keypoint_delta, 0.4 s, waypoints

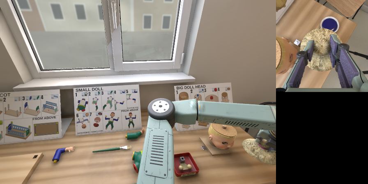R 540 409 313, 45 82 36, 63 0 -78, 32. Base. Head 20 28. Camera 575, 0 47 88, 100 0 0

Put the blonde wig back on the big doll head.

R472424527516501479477501530 B500500500 E499500
